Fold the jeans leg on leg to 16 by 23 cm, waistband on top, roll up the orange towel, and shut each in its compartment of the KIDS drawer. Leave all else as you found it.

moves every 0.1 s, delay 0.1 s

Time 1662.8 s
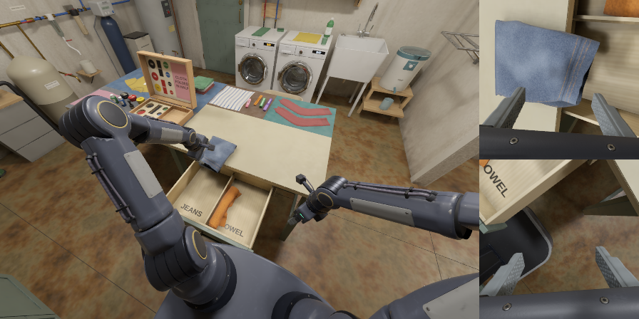C550 R555662318491599513581500558090e594550264 L456668400517590540463543418084e426560325 E524550

hold
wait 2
L500500499
L498503498501501499500
L496508498503501499500
L493513496505501499500
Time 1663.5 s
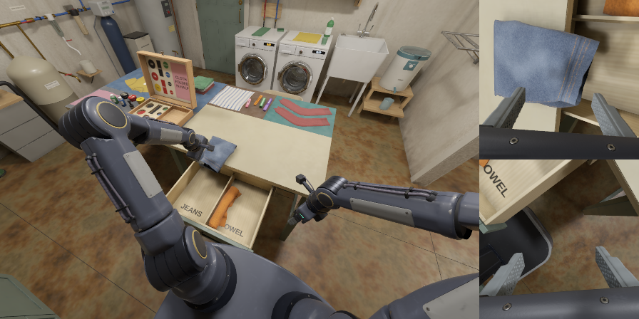C550 R555662318491599513581500558090e594550264 L455669400518590540463544418084e425561325 E524550

L492518495507502498500
L491521492509502497500
L491522489511502496500
L491521485512503495500
L493517482513502494500
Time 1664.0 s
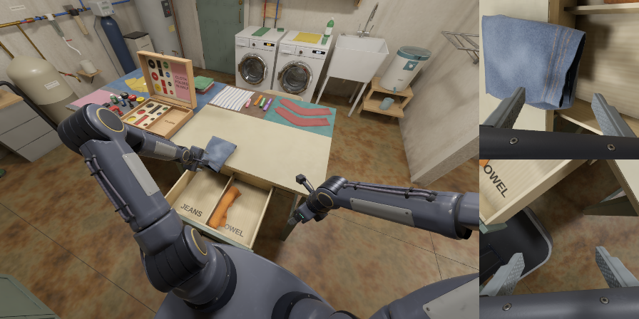C550 R555662318491599513581500558090e594550264 L451680397524581553463558427084e420566326 E524550

L496513479514501493500
L498509478514501493500
L499503478514500493500
L499498478513498493500e484515496
L499495480512498493500e486514496
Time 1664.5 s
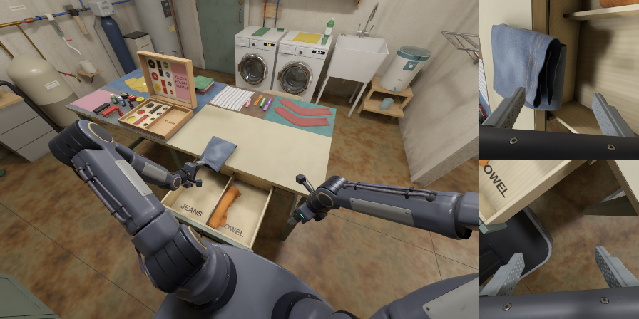C550 R555662318491599513581500558090e594550264 L449685386534562570471578445084e409575325 E524550

L499493483511498494500e487513496
L500493486509498495500
L500494491505498496500
L500496495503499498500
hold
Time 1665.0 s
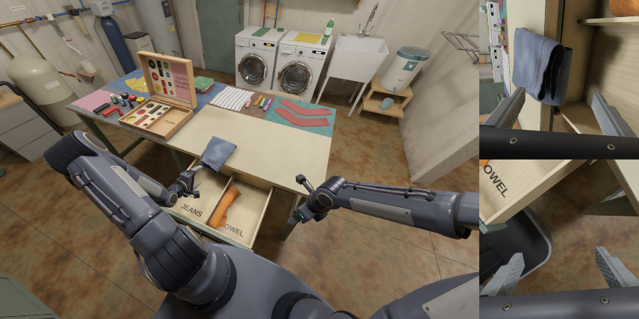C550 R555662318491599513581499558090e594551264 L449683379536548580481588457084e403581323 E524550

hold
hold
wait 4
L502503502502500499522
L503507505504499498500
L504512508506499497500
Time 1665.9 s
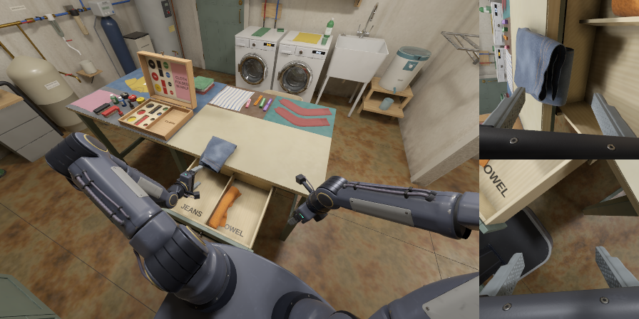C550 R555662318491599514581499558090e594551264 L449684380537545581481589459085e402583323 E524550

L505513511508500496500
L507512513509500496500
L507510514509500496500
L508507515506500497500
L508504516504500498500
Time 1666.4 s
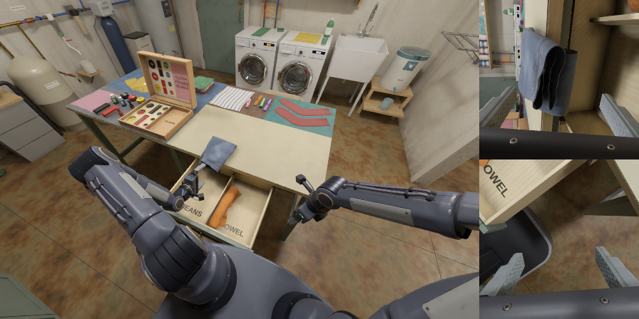C550 R555662318491599514581499558090e594551264 L452690387539531587488595472106e398600328 E524550

L509502517503500499500
L509502517
L507501515501500500500
L505499511
L504499505501500500500
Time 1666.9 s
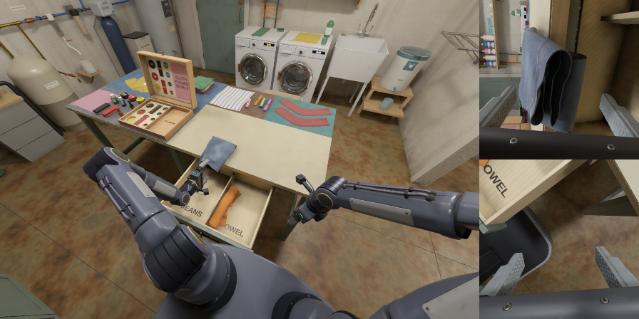C550 R555662318491599513581499558090e594551264 L456692396539527588489596476106e401606332 E524550

hold
L500499499
hold
hold
L501499501
L502499503
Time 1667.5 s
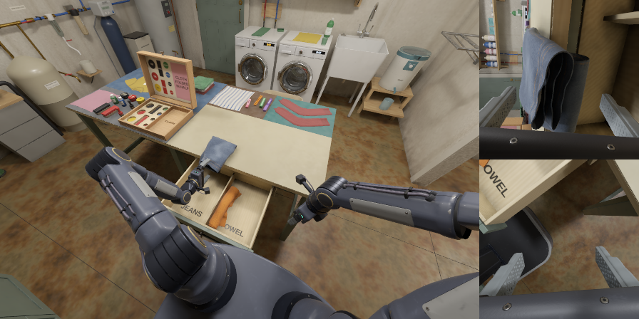C550 R555662318491599513581499558090e594551264 L457692397539526588489597476106e402606333 E524550

L503498504
L503498504
L503498505
L503498505
L502498504
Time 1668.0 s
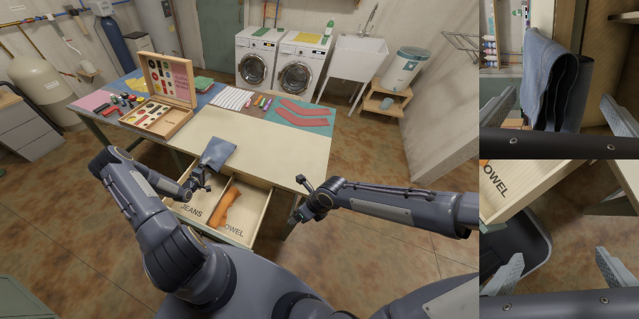C550 R555662318491599513581499558090e594551264 L458692400539526588489597476106e403606335 E524550

L502498504
L502497504
L503497504
L503497504
L503497504e500502500
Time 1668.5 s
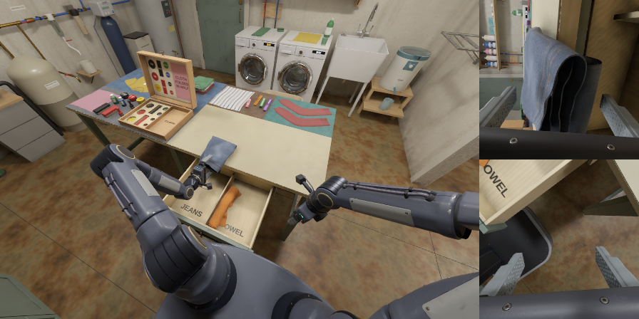C550 R555662318491599513581499558090e594551264 L459691403539526588489597476106e404606336 E524550

L502497503
L502496503
L502495503
L502495503
L502495503
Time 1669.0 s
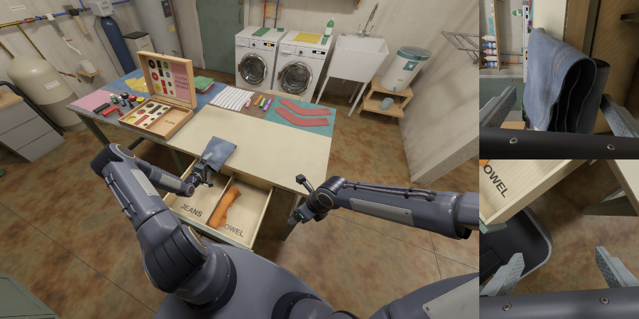C550 R555662318491599513581499558090e594550264 L460689405539526588489597476106e404605336 E524550

L502495503
L502495503
L502495502
hold
hold
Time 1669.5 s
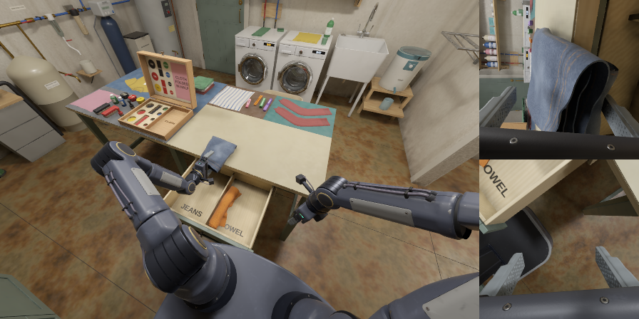C550 R555662318491599513581499558090e594550264 L461687407539526588489596476106e406603336 E524550

hold
L500499500501500500460
L500499500501500500460
L500499499500500500460
hold
hold
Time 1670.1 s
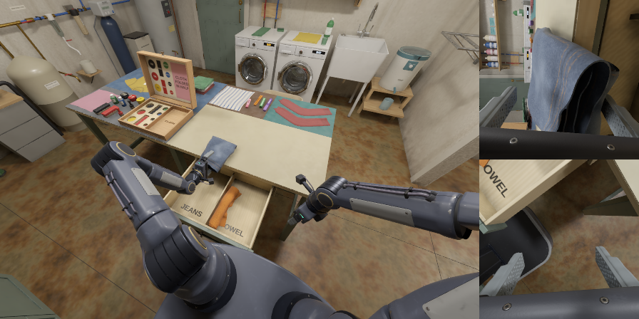C550 R555662318491599513581499558090e594550264 L461687407539526588489597476098e406603336 E524550

L501498499500500500460
L501498499501500500460
L501498500501500500460
L501499500501500499460
L501498501501500499490
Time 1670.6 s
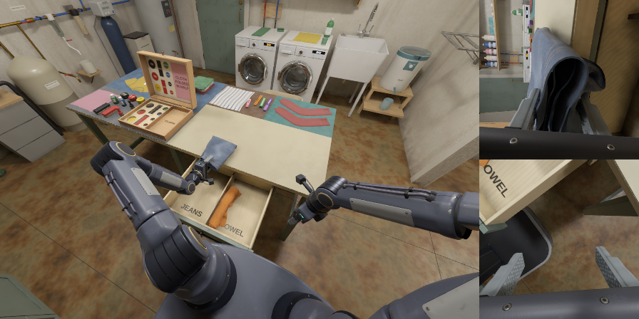C550 R555662318491599514581499558090e594551264 L461688407539526588489596476039e406603336 E524550

L501498500500500500490
L501498500500500500490
L501499500501500500490
L501499500501500500490
L501499500500500500492
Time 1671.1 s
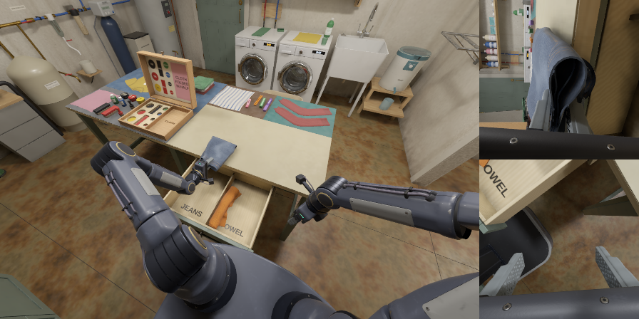C550 R555662318491599514581499558090e594551264 L461687407539526588490597476016e406603336 E524550

L501499500500500500492
L501499500500500500493
L501499500501500500493
L501499500501500500493
hold
hold
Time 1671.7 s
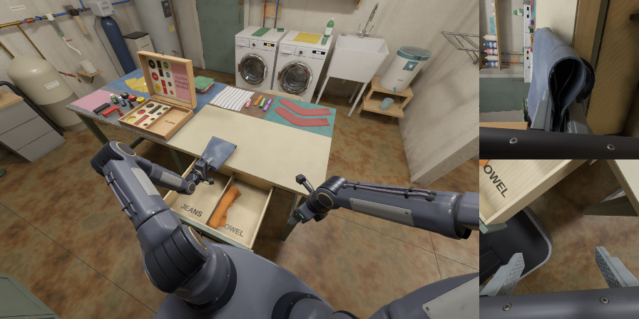C550 R555662318491599513581499558090e594551264 L461687407539526588490597476014e406603337 E524550

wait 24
L500495498499500500500
L499491497498500501500
L499486497497500502500
L499482498495500502500
L500479499494500502500
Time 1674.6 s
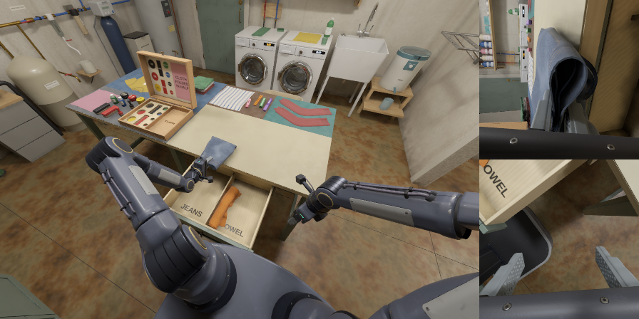C550 R555662318491599513581499558090e594551264 L460683406539530587488595472014e406598335 E524550

L501478501493500503500
L501480502493500503500
L500479502493500503500
L499479500494500503500
L500479499494500503500
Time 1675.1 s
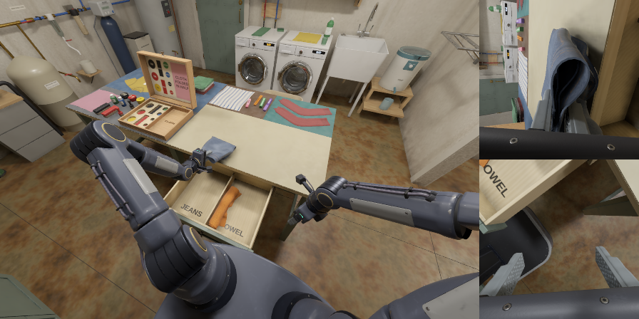C550 R555662318491599513581499558090e594550264 L460673407537543582483590460014e411581331 E524550

L499480498494500503500
L498479497494500503500
L497479495494500503500
L496479494494500503500
L495480492494500503500
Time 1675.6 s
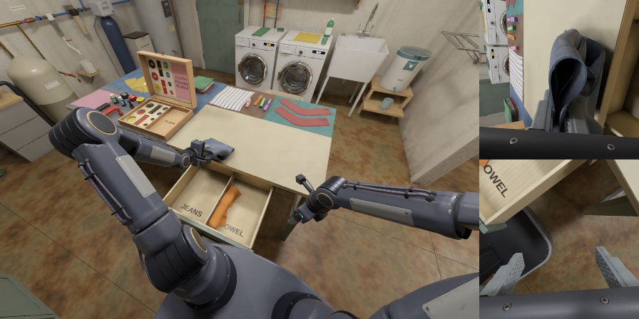C550 R555662318491599513581499558090e594550264 L459662406534554577478584450014e416567324 E524550

L494481491494500503500
L494482490495500502500
L493484488496500502500
L494487488496501502500
L495490491
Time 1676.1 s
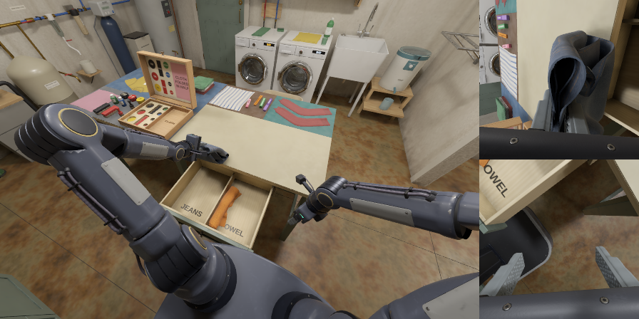C550 R555662318491599513581500558090e594551264 L456654401531563571474578443014e417558313 E524550

L497495495499500500500
L500498497
hold
hold
hold
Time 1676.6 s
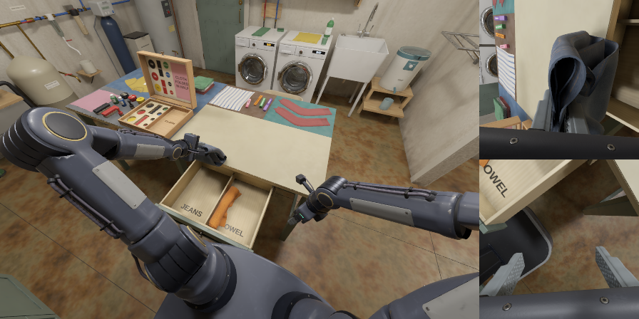C550 R555662318491599513581500558090e594551264 L455652400532564570474577441014e415557309 E524550

hold
hold
hold
hold
hold
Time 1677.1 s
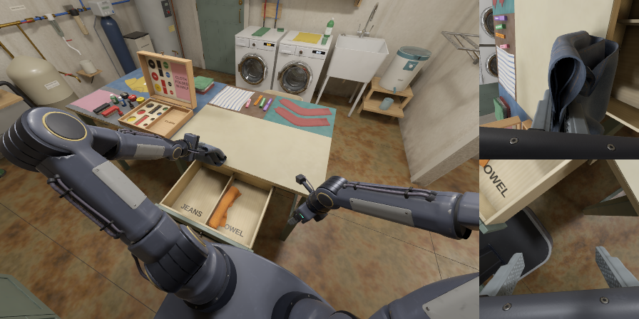C550 R555662318491599513581499558090e594551264 L455652400532564570474577441014e415557309 E524550

hold
hold
L498498494
L495499488499500501500
L493499483
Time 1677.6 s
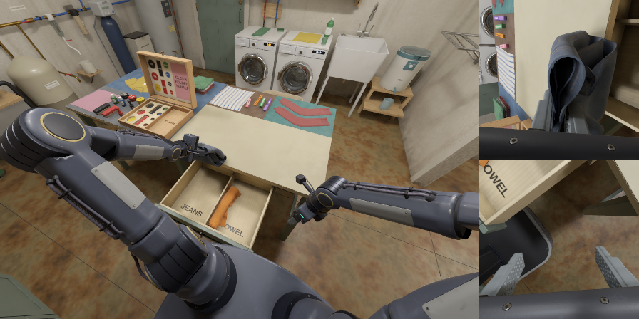C550 R555662318491599513581500558090e594551264 L454652398531564570474577441014e415557309 E524550

L492501481499500501500e492500486
L493504484e493502491
L495508489499500500500
L497514493499500501500
L498519494499500501500
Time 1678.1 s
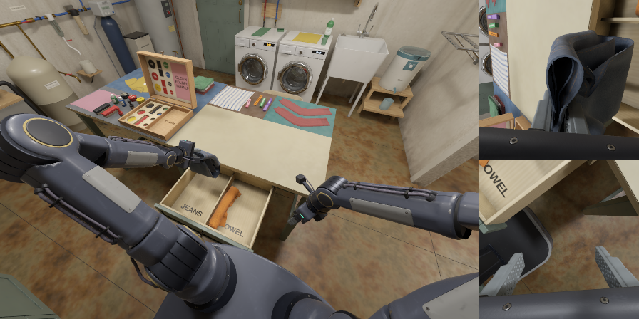C550 R555662318491599514581499558090e594551264 L450655391531566569473575440014e412557304 E524550

L499522495
L499523497499500500500
L499522498
L500520499499500501500
L500519500
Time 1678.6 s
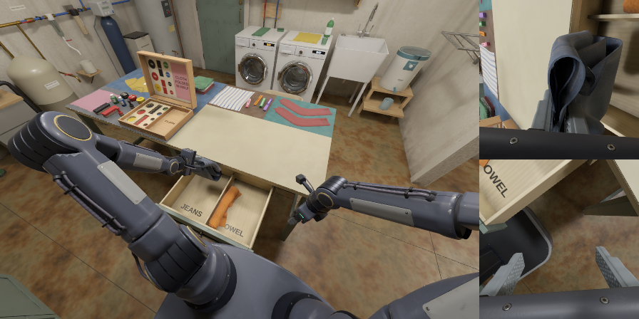C550 R555662318491599514581499558090e594550264 L450668390530567568473574439014e412561312 E524550

L501520501
L501520501499500500500
L501520501
L502519502499500501500
L502518503
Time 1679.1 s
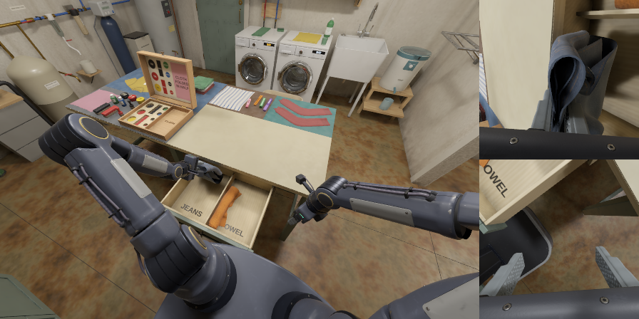C550 R555662318491599514581499558090e594550264 L450679391530568567472573438014e411569321 E524550

L503518505499500501500
L503518506498500501500
L504518507
L504518507498500501500
L504518507
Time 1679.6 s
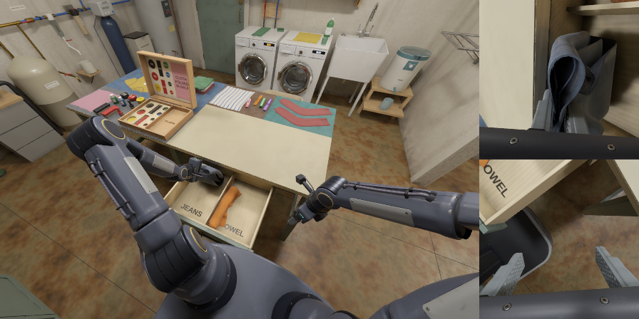C550 R555662318491599514581499558090e594550264 L452690395529570565471571436014e413577330 E524550

L504517507499499501500e503516513
L503513506499499501500e502513510
L503509504e503509508
L501504501e503504504
Le501501501
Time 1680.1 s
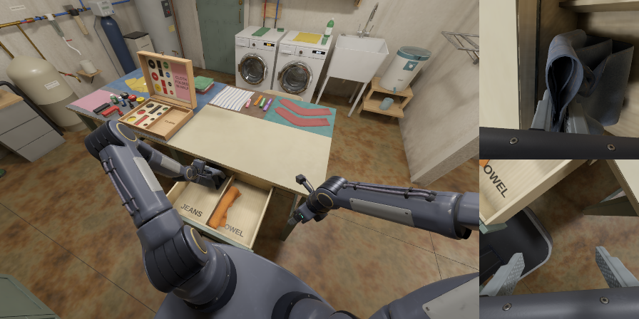C550 R555662318491599514581499558090e594550264 L453698398528572564471570434014e414584336 E524550

L500498499
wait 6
L500499498
L499499496
L498499494
L498499493
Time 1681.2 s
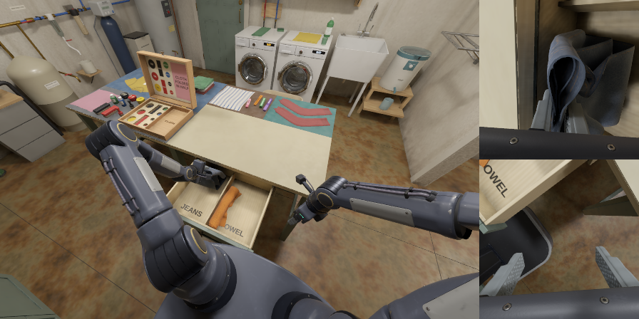C550 R555662318491599513581499558090e594550264 L453698398528572564471570434014e414585336 E524550

L498500493499500500500
L498500494
L498499494
L498499494
L498500494
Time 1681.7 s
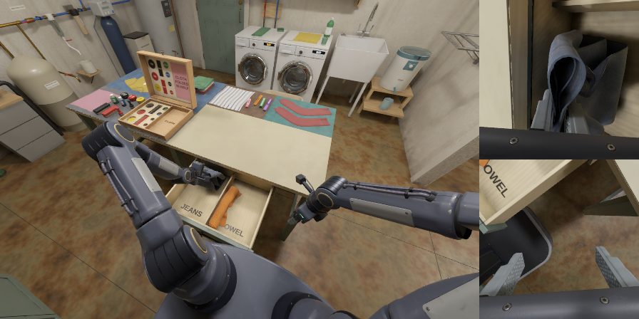C550 R555662318491599513581499558090e594550264 L452699395528572563471569434014e413584335 E524550

L498500493
L498500493
L497500494
L498500494
L498500493
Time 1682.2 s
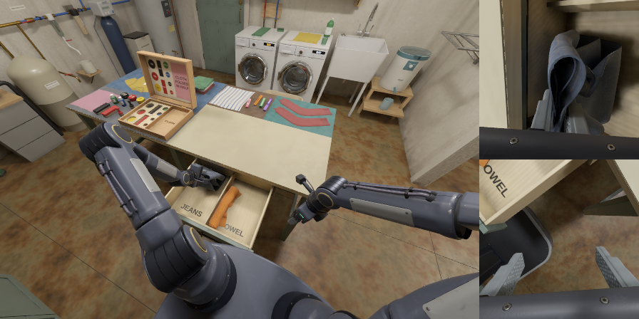C550 R555662318491599513581499558090e594550264 L450699393528572563471569434014e412585334 E524550

L498500494
L498500494
L498500493
L498500493
L498500494
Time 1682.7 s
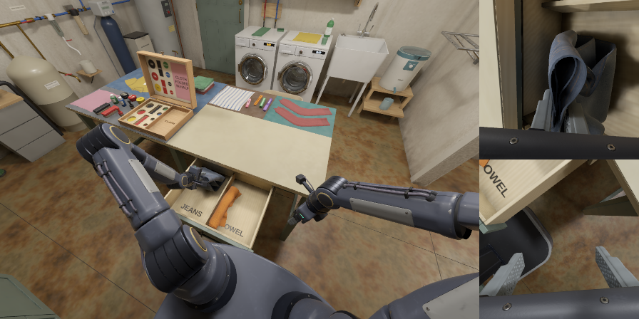C550 R555662318491599513581499558090e594550264 L449700390528572563471569434014e411585333 E524550

L498501494
L498501494499500500500
L498500494
L498500493
L498501493
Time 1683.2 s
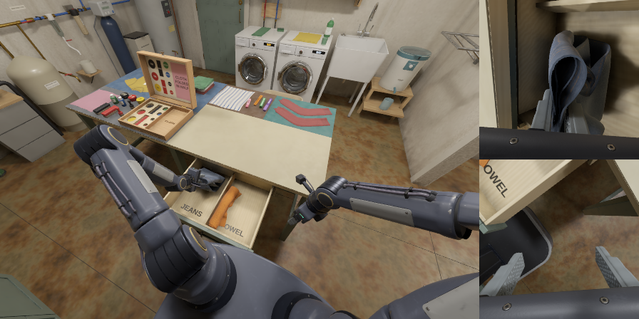C550 R555662318491599513581499558090e594550264 L448701387528573563471569433014e410585333 E524550

L498501494499500501500
L498500494
L498500494
L498501493
L498501493
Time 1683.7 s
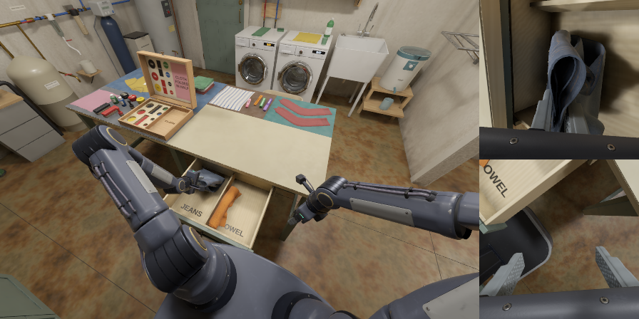C550 R555662318491599513581499558090e594550264 L447702384528573562470568433014e409585332 E524550

L498501494
L498501494499500501500
L498501494
L498500494
L498501493499500500500
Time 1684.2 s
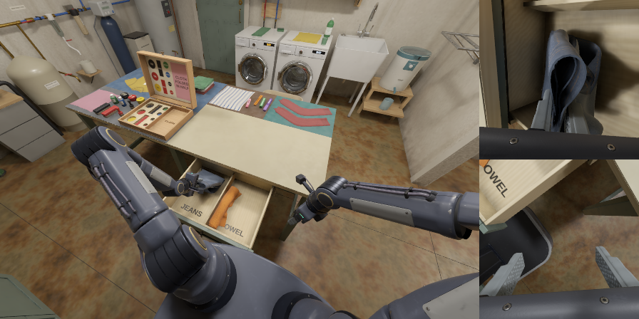C550 R555662318491599513581499558090e594550264 L446703382527574562470567432014e408586332 E524550

L498502493
L498502494
L498501494
L499501494499501501500
L499501494
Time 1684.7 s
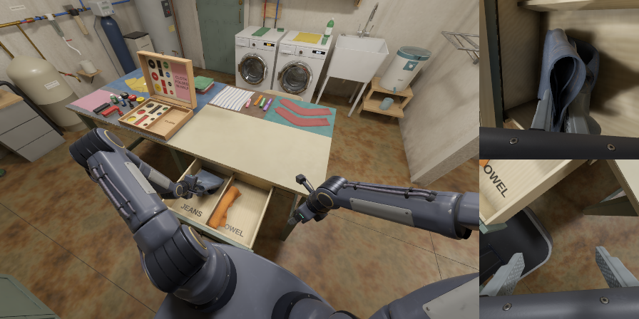C550 R555662318491599513581499558090e594550264 L445704379527574561470567432014e407586331 E524550

L498502494499500501500
L498502494
L498502494499500500500
L498502494498500500500
L498502494498500501500
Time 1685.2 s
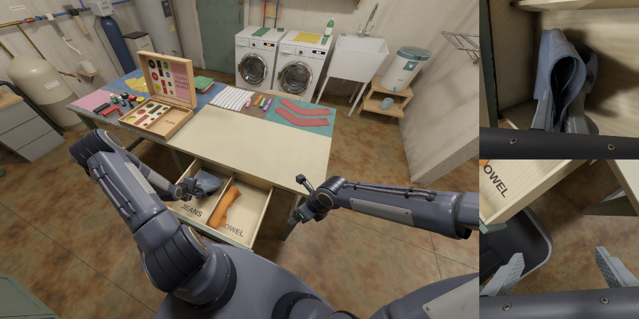C550 R555662318491599513581499558090e594550264 L444706376527576560469566431014e406587331 E524550

L498502495
L498502495499500501500
L498503494
L499503494499500500500
L499502494498500501500
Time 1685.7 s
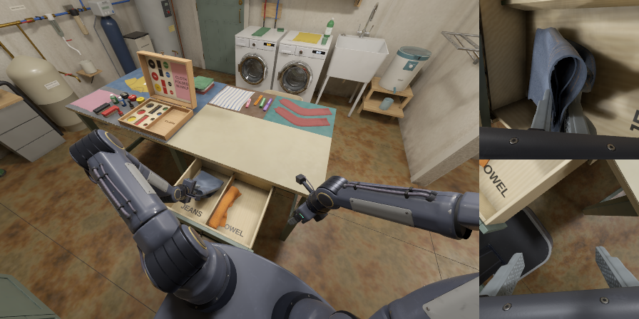C550 R555662318491599513581499558090e594550264 L442708374526577558468564430014e406588331 E524550

L498502495
L498502495
L498503494499500500500
L498503495
L498503495499500501500
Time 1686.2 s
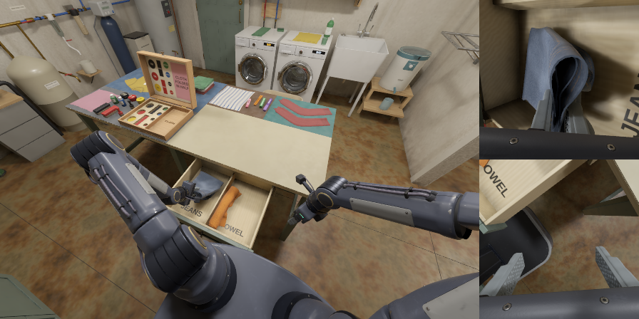C550 R555662318491599513581499558090e594550264 L441710371526578557468562429014e406589331 E524550

L499503495498500501500e498503499
L499503495e498503499
L499503495e500503501
L499503495499500501500e500503501
L499503495e500503501
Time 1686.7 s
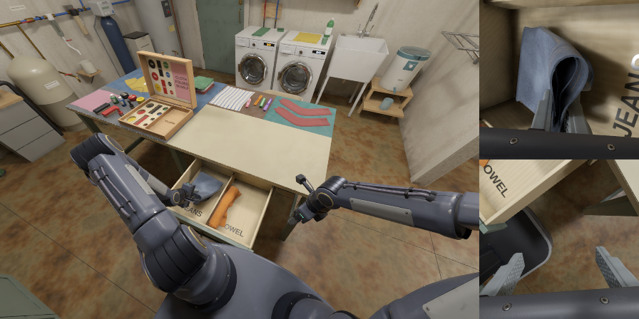C550 R555662318491599513581499558090e594550264 L441712370525579555468561428014e405591331 E524550

L498504495e500503502
L498504495499500500500e501504502
L499503496e500503501
L499503496499500501500e500503501
L499503496499500501500
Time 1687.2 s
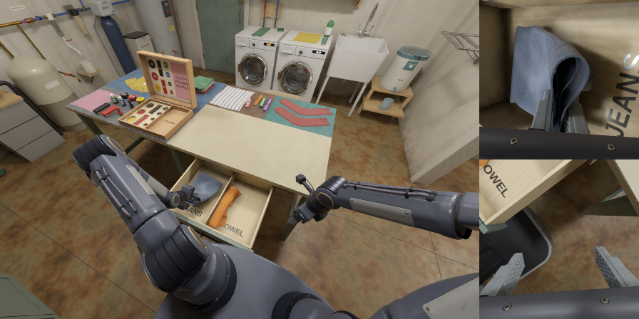C550 R555662318491599513581499558090e594550264 L440715368525580554467560427014e404592331 E524550

L499504496
L499502497499500500500
hold
hold
hold
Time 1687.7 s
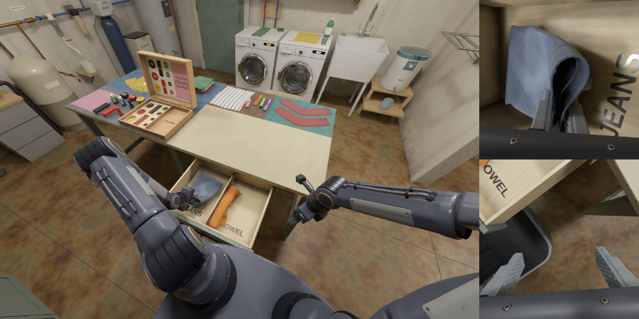C550 R555662318491599513581499558090e594550264 L439717367525581553467559426014e404594331 E524550

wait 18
L500499498499500501500
L500501498498500501500
L500503498498500502500
L500505497497499502500
L500505497497499502500
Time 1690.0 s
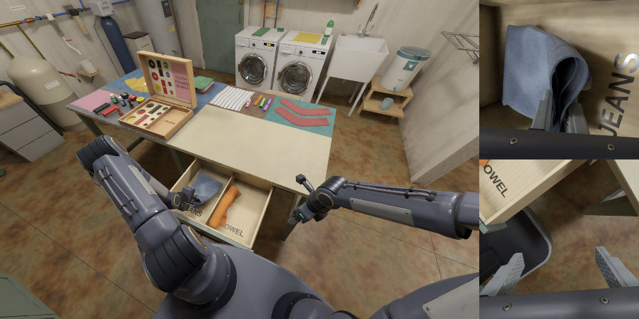C550 R555662318491599513581499558090e594550264 L439718366523583552466556425014e405594333 E524550

L499505497497500502500
L499505497496500502500
L500504498
L500502499498500501500
hold
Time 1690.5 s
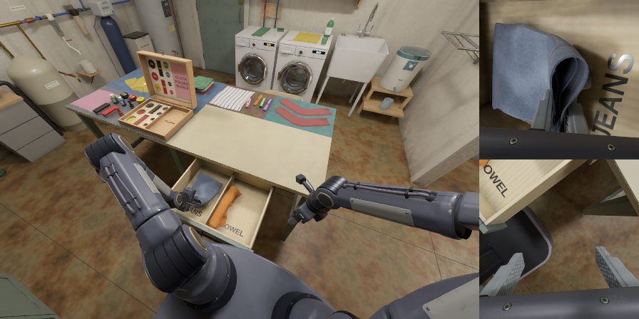C550 R555662318491599513581499558090e594550264 L439721365521586548465552422014e408595336 E524550

L500499499
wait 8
L500499499500500500540
L500499499500500500540
L500499499500500500540
L500499499500500500540
L501499499500500500540
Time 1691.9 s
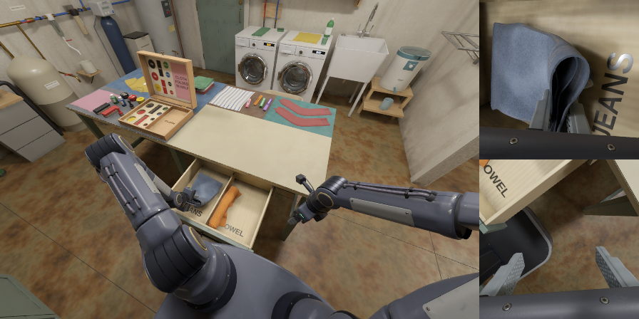C550 R555662318491599513581499558090e594550264 L439721366521586547465552422025e408595336 E524550

L501499499500500500540
hold
hold
L500499499
hold
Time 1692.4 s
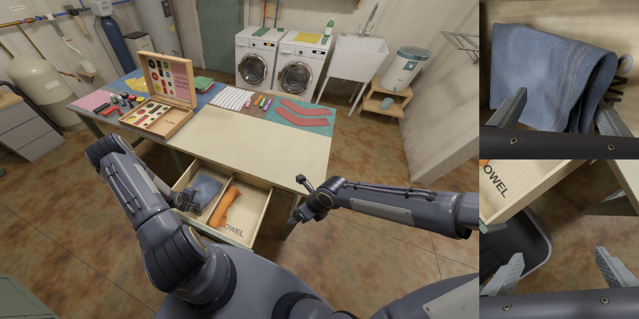C550 R555662318491599513581499558090e594550264 L439721365521586547465552422079e408595336 E524550

L500499498499500501500
L499499497498500501500
L499499496497500501500
L498499495495500502500
L498498493494500503500
L497498493494500503500
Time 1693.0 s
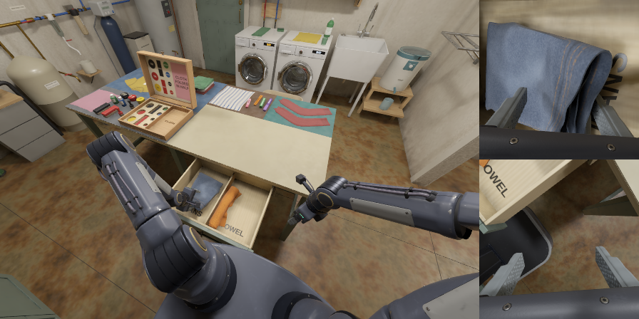C550 R555662318491599513581499558090e594550264 L438721364519588543464547419079e410593337 E524550

L497498493494500503500
L497498493493500503500
L498498492493500503500
L497498493494500503500
L497498493495500503500
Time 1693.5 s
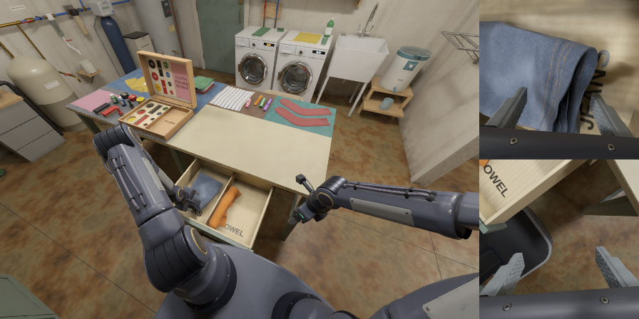C550 R555662318491599513581499558090e594550264 L437721361514594532462535414079e416588339 E524550

L497498493495500502500
L498498493494500502500
L498498494495500502500
L499497496497500502500
L499498497
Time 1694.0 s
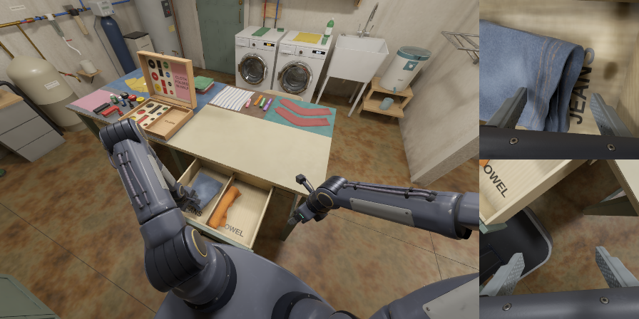C550 R555662318491599513581499558090e594550264 L435720357510597522460524411079e420585341 E524550

hold
hold
hold
L501493500
L501486500501500500500
